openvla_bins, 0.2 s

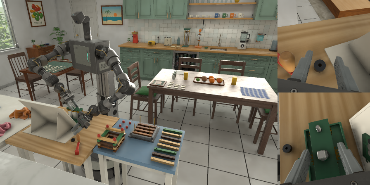R -543 129 1582, 58 81 13, -34 38 -86, 52. L -471 286 1360, -66 71 -23, -60 -32 74, 41. Base. Camera 880, -1 -92 -40

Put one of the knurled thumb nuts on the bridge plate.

127 124 127 128 128 128 120 128 128 128 128 128 128 96 128 128 128
